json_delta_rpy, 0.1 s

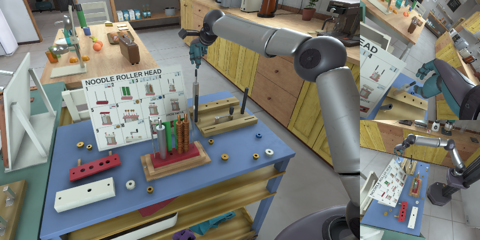R 801 85 275, 11 -1 -99, 99 -8 11, 23, tips 15 28 124, 24 65 125, 6 66 125, -10 40 66, -21 39 59. Base. Camera -2 435 645, 75 -25 -61, -34 -94 -3

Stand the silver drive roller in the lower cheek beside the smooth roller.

{"arm": {"position": {"x": 0.5, "y": -0.1, "z": -2.1}}}
